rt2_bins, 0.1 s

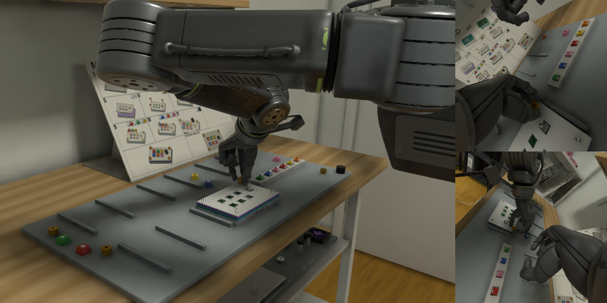R 442 -127 139, 0 0 -100, 34 94 0, 11, tips 15 23 90, 14 56 91, 6 36 62, -8 34 55, -18 33 50. L 431 -3 49, 0 0 -100, -90 43 0, 16, tips 11 -24 105, 24 -50 105, 5 -55 106, -8 -33 53, -18 -34 48. Base. Camera -41 673 361, 58 -76 -30, -79 -61 3

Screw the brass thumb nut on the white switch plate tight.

0 128 128 128 128 128 128 222 128 128 128 128 128 128 128 128 128 128 128 128 128 128 128 128 128 128 128 128 128 211 129 126 128 127 129 128 128 128 128 128 128 128 128 128 128 128 128 128
